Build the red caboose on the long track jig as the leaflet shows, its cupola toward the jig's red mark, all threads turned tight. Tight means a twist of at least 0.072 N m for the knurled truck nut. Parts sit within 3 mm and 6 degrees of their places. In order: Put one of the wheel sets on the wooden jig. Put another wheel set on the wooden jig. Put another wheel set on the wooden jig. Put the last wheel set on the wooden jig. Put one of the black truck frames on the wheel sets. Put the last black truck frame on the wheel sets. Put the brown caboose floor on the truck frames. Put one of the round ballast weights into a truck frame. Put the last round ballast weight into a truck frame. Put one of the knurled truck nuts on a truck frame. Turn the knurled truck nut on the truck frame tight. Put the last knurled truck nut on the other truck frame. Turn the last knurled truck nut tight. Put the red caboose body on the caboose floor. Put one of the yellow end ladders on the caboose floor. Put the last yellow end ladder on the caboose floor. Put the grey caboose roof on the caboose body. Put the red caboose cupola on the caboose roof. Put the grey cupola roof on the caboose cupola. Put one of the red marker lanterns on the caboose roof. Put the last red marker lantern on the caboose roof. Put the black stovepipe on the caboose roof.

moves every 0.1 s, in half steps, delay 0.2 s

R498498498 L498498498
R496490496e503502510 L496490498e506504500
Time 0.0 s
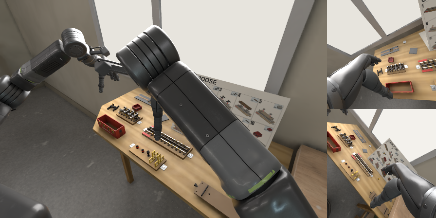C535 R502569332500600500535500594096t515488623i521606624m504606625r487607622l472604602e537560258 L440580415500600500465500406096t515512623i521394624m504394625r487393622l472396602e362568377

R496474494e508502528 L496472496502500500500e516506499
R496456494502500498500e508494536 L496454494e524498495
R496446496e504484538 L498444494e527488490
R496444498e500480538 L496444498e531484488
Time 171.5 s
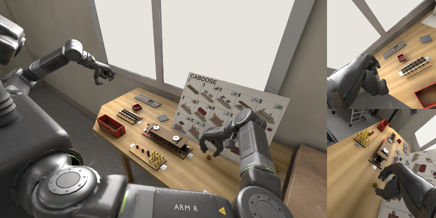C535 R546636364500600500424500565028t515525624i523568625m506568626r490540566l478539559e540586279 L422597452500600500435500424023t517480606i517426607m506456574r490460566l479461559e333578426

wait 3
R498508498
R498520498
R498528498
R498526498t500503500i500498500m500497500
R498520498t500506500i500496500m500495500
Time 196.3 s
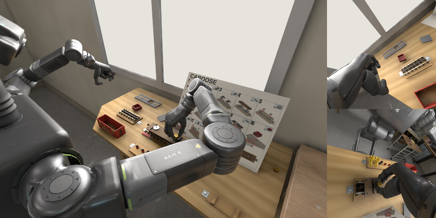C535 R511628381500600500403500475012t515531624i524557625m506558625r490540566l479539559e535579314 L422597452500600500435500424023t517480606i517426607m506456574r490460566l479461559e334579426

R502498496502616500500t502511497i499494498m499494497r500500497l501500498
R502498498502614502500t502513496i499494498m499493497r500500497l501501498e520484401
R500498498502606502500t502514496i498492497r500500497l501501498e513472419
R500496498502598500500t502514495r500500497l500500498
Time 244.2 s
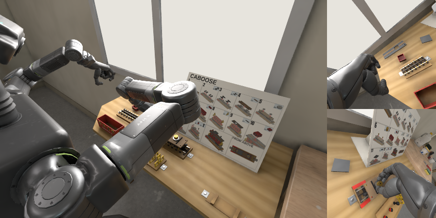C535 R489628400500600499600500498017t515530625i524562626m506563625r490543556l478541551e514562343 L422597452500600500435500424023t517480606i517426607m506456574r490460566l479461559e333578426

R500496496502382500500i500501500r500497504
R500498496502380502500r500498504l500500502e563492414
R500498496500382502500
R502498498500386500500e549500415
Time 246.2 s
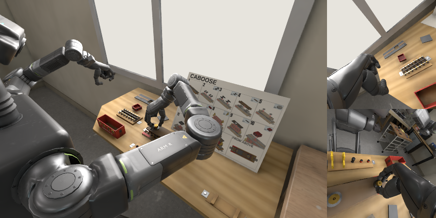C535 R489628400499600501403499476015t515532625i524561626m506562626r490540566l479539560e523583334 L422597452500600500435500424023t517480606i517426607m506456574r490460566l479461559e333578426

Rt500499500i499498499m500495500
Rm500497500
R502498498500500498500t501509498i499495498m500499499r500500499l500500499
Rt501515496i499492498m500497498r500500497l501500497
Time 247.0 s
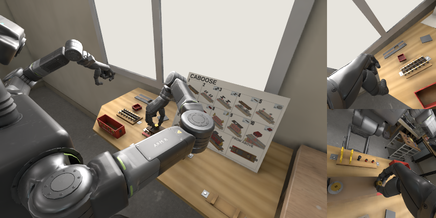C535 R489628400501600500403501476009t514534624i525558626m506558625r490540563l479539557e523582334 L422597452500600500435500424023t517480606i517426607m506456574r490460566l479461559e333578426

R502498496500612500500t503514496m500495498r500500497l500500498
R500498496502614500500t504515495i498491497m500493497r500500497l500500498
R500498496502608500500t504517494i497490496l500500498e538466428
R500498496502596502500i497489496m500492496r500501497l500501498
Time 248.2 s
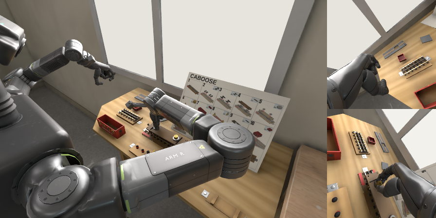C535 R489628399500600499517501599009t515534624i524558626m507558625r490542556l478541551e536574313 L422597452500600500435500424023t517480606i517426607m506456574r490460566l479461559e333578426

R498498500500618498500e449502593
R498498500498620498500e438488598
R498498498498618498500e431456592
R500498498498618500500t504517494i498489496m499493497e425430583
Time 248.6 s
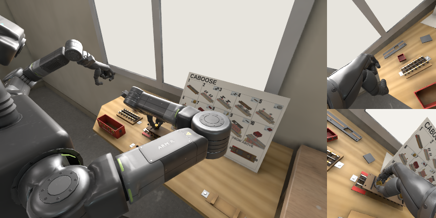C535 R489628400499600500583501556009t515534624i524558626m507558625r490543556l478541551e526575331 L422597452500600500435500424023t517480606i517426607m506456574r490460566l479461559e333578426

R500498498498602500500t502508498i499495499m500497499e432432564
R500498498498578498500t500499500i500501500m501500500e443444546
R502498496498546500500m500501500e462466528
R502498496500520500500t500498500i499502500m500502500
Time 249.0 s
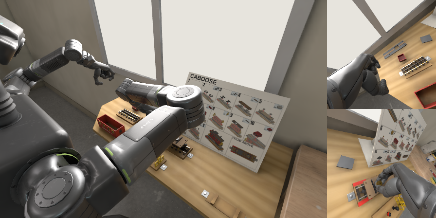C535 R489628400500600500599500489010t515533624i525558627m507558625r490543556l478541551e513563344 L422597452500600500435500424023t517480606i517426607m506456574r490460566l479461559e334578426

R500498496500494500500t501498500i499502500m500502500e496486500
R500496498500472500500t501497500i500504500m500504500e504478492
R500496498500442500500t501496500i500507499m500505500r500499502l500498502
R500498496500410500500t500498500i500505499m500503500r500498506l500498505
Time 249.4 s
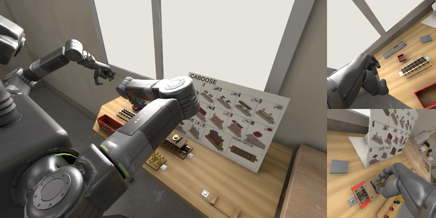C535 R489628400500600500599500489016t515530625i524561626m507561625r490543556l478541551e512558344 L422597452500600500435500424023t517480606i517426607m506456574r490460566l479461559e334578426

R502498496500390502500i500502499m500502500r500498504l500499504
R502498496500382500500t500501500r500497504l500500503
R502498496500382500500r500498504
R500498496500380500500l501500502e559500410
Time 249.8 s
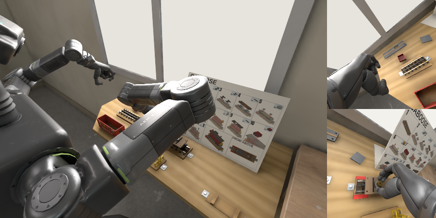C535 R489628400500600499582501557022t515528625i524565625m507565625r490541561l478540555e523556332 L422597452500600500435500424023t517480606i517426607m506456574r490460566l479461559e333578426

R500496498500388502500
R500496498502400502500r500501502
R502498498502410502500l500500502
R502498498500418502500e514498469
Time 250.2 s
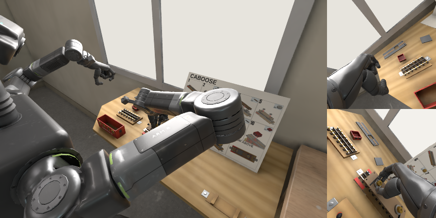C535 R489628399500600499518501598021t515529625i524565625m507565625r490539564l479540557e532556316 L422597452500600500435500424023t517480606i517426607m506456574r490460566l479461559e333578426

R502496500502428502500
R502496500502432502500r500500501
R502498500502430500500l500499501e514560493
R502498498500426500500e512596501
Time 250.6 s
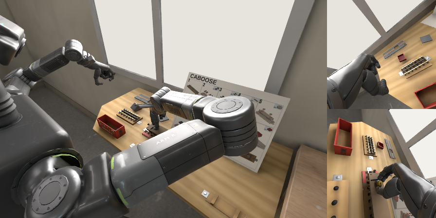C535 R489628399500600499470501596021t515529625i524565625m507565625r490540565l478540559e534556312 L422597452500600500435500424023t517480606i517426607m506456574r490460566l479461559e333578426

R502500496500422500500e503610514
R502498496500416500500e488604531
R500500498500402500500
R500500498500386500500
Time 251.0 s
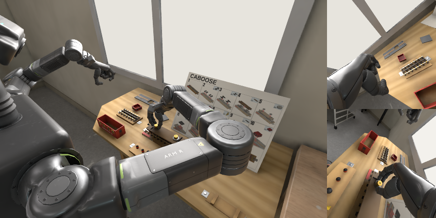C535 R490628400500600499422501562021t515529625i524565625m507565625r490540566l478539560e535578314 L422597452500600500435500424023t517480606i517426607m506456574r490460566l479461559e333578426

R498498498502380500500
R498498498502392500500t500505500i500496500m500496500
R500496498500420500500t500506500m500495500
R502496498500450498500i500495500e468484540
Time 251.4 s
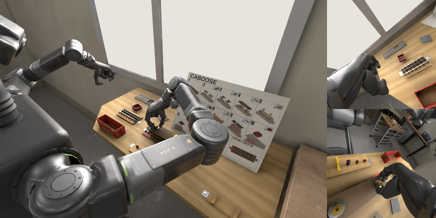C535 R489628400500600500400500496021t515529625i524565625m507565625r490540566l478539560e528583327 L422597452500600500435500424023t517480606i517426607m506456574r490460566l479461559e333578426

Rt500500499i500495500m500495500
R502498496500494498500i500495500m499500500
Ri499495500
Rt500506499i499499499m500498499r500500499
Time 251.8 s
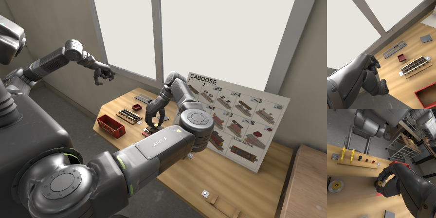C535 R489628400500600500406500466013t515531624i524559626m507560626r490540566l478539560e521581336 L422597452500600500435500424023t517480606i517426607m506456574r490460566l479461559e333578426

Rt501512497i499497498m500494498r500500497l501501498
Rt500509498m500495498
R500498498t500509498i499495499m500495498r500500497l501501497
R500498498t500510497i499495498m500494497r500500497
Rt501511497i499494498r500500497l500500498
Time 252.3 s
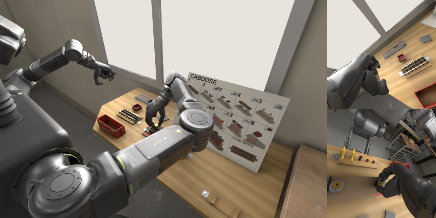C535 R490628400500600500406500466011t515533624i524558625m506560625r490540563l479540558e521581336 L422597452500600500435500424023t517480606i517426607m506456574r490460566l479461559e333578426

Rr500500497l500500498
Rr500500497l500500498
R500498498i499495499l500501498
Rr500501497l500501498
R500498498500514500500
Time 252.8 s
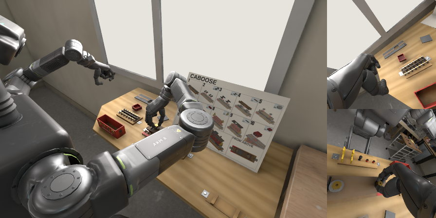C535 R490628400500600500406500466010t516534624i524558625m506559625r490540560l479540555e521581336 L422597452500600500435500424023t517480606i517426607m506456574r490460566l479461559e333578426

R500498498500534500500t500511497i498495498l500501498
R502500498502566500500
R502500498502596500500r499501499l500501498e553506421
R502498498502612500500t501512496m499494498
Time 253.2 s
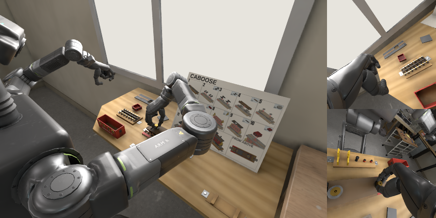C535 R489628400500600500402500482010t515534624i524558625m506559625r490541557l478541552e523582334 L422597452500600500435500424023t517480606i517426607m506456574r490460566l479461559e333578426

R500498498500614500500t501514495i499494497m499492497r499501499e547484415
R500500498502604502500t501516495i499493498m499491497r500502499e536466432
R500498498502592502500
R500498498502584502500i498493498
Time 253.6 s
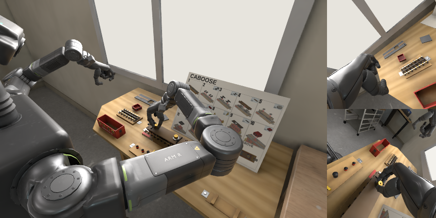C535 R489628400501600500421501562009t515535624i524558625m506559625r490542556l478542551e535579314 L422597452500600500435500424023t517480606i517426607m506456574r490460566l479461559e333578426

R500500498500580500500i498492497e507454482
R500500498500578500500
R502500498500578500500
R502500498500582500500e491484521
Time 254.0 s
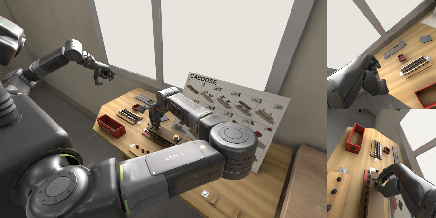C535 R489628400501600500468501595009t515535624i524557625m505559625r490543556l478542551e537570310 L422597452500600500435500424023t517480606i517426607m506456574r490460566l479461559e333578426

R502498500500590500500
R502498500500598500500
R502500500502608500500e466500572
R502500500502614500500
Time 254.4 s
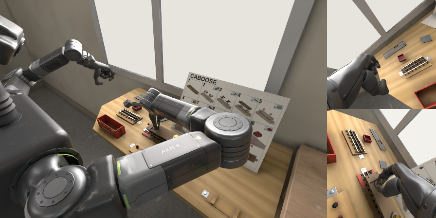C535 R489628400500600499520501598009t515534624i524557625m505559625r490543556l478542551e535568313 L422597452500600500435500424023t517480606i517426607m506456574r490460566l479461559e333578426

R502498500500618500500e443504592
R502498498500620500500t502516494i499494498e435506590
R500500498498618500500e429480584
R500500496498610500500t501511497i499496499m500495498e426450573
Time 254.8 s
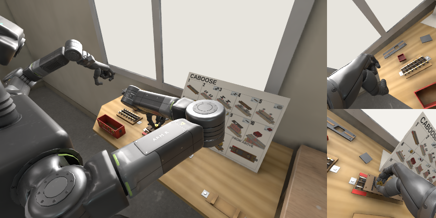C535 R489628400500600500589500545009t515534624i524557625m505559625r490543556l478542551e524569334 L422597452500600500435500424023t517480606i517426607m506456574r490460566l479461559e333578426

R500498498500586500500t500502500i499499500m500499500e443456549
R500498498500556500500t500499500i499500500m500501500
R500500496500528500500t500498500i500501500m500501500
R500498496500504500500t500498500i500502500m500502500
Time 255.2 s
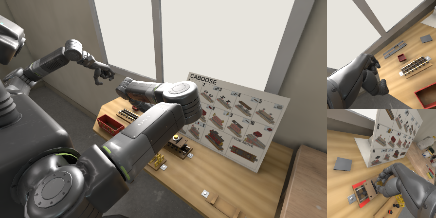C535 R489628400500600500599500488010t515533624i524558625m505560626r490543556l478542551e514563343 L422597452500600500435500424023t517480606i517426607m506456574r490460566l479461559e334578426

R500498496500480500500t500498500i500503500m500502500
R500498498500456500500t500496500i500504500m500504500
R502498498500422500500t500497500e536478462
R502498498500396500500i500503500r500499502l500499501
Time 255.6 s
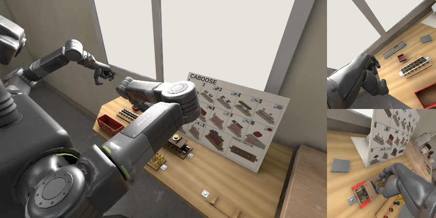C535 R489628400500600500600500495016t514530624i524561625m505563626r490543556l478542551e514562343 L422597452500600500435500424023t517480606i517426607m506456574r490460566l479461559e334578426

R502496496500384502500m501501500r500498506l501498505e560476426
R500498496500380502500r500499504l500498504
R500496496502380502500i500501500r500497505l501498504
R500498496502384500500r500498504l500499504e551502415
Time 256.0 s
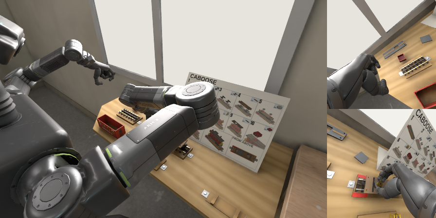C535 R489628400500600499581501558021t514529624i524564625m506565626r490541559l478540553e522559334 L422597452500600500435500424023t517480606i517426607m506456574r490460566l479461559e333578426

R502498498502394500500l501499504
R500498498500402502500r500500502l500500503
R502496498500414502500r500500502
R502496500502424502500e509500477
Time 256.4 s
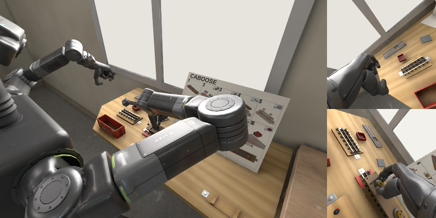C535 R489628399501600499507501600021t514528624i524565625m506565626r490539564l479539559e534559314 L422597452500600500435500424023t517480606i517426607m506456574r490460566l479461559e333579426

R502496500502430502500r500501501
R502496500502432502500r500501501
R500500498500428500500e510578501
R500498498500424500500e505604512
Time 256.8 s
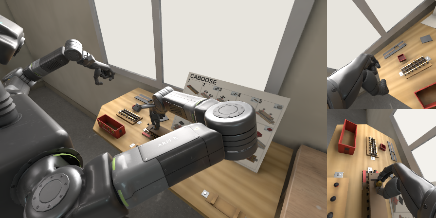C535 R489628400500600500457501590021t514528624i524565625m506565626r490540566l478539559e535561311 L422597452500600500435500424023t517480606i517426607m506456574r490460566l479461559e333578426

R502500496500418500500e492608527
R502496498502404500500e475580550
R502500496500390500500
R500500498500382500500
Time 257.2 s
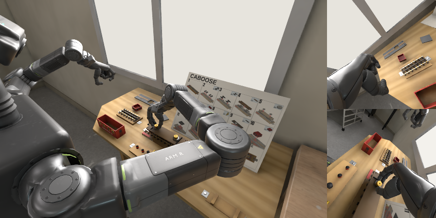C535 R490628400501600500414501552021t514528624i524565625m506565626r490540566l478539559e534580316 L422597452500600500435500424023t517480606i517426607m506456574r490460566l479461559e333578426

R498498500500386500500t501503500i500497500m500496500
R498496498500410500500t501505500i500495500m500494500
R500496498500440498500i500495500e461486552
R504498496502470498500t500502500i500494500m500494500
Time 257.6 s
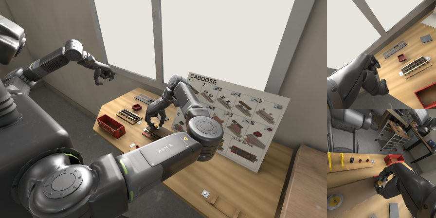C535 R489628400499600500402499479017t515530624i524562626m506562626r490540566l478539559e523583333 L422597452500600500435500424023t517480606i517426607m506456574r490460566l479461559e333578426

R502498496t500499500i500498500m500494500
Ri500499500m500494500
Rt500508498i499496498m500497498r500500499
Rt501515496i499494498m500496497r500500497l501501498
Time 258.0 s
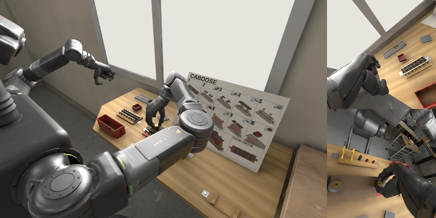C535 R489628400499600501406500466013t515530625i524560626m506557627r490540566l478539559e521582336 L422597452500600500435500424023t517480606i517426607m506456574r490460566l479461559e333578426

Rt502520494i498491497m499494495
R502498498500510500500t501513496i499493498m499495497r500500497l501501497
R502498496500528498500r500500497
R500498496500556498500m500494497r500500497l500500498
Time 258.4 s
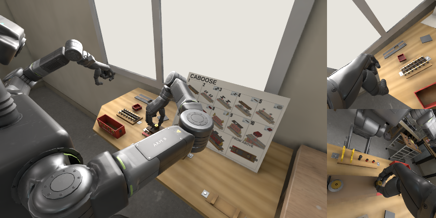C535 R489628400500600500406500467010t515534624i524559626m506557625r490540564l479540557e521582336 L422597452500600500435500424023t517480606i517426607m506456574r490460566l479461559e333578426

R502498496500588500500r500500497l500500498e550502431
R502498496500608500500t503513496i498492497m500493497r500500497l500500498
R502498494500614500500t503515495i498491497l500501498
R500498496502608502500t503516495m500492497r500501497l500501498e540472424
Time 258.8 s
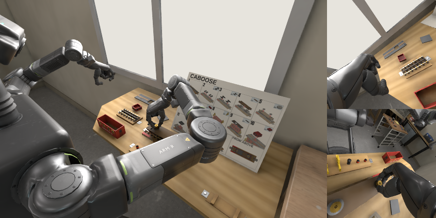C535 R490628400501600499403501523009t514534624i524559626m506557625r490540560l479540554e530582323 L422597452500600500435500424023t517480606i517426607m506456574r490460566l479461559e333578426

R500498496502596502500t504516495l500501498
R500498496502588500500m500492496l500501498e518454461
R498498498502582500500r499501499
R498498498502578500500e502452494
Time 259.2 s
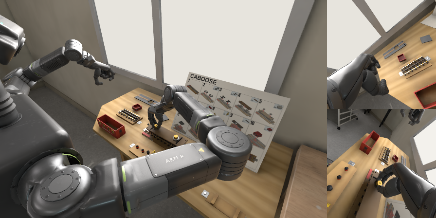C535 R490628400501600499440501580009t514534624i525558626m506557625r490541557l478542552e536576311 L422597452500600500435500424023t517480606i517426607m506456574r490460566l479461559e333578426

R500498498500578502500
R500498496500580500500r500502499
R500498498500586500500
R498498498500594500500
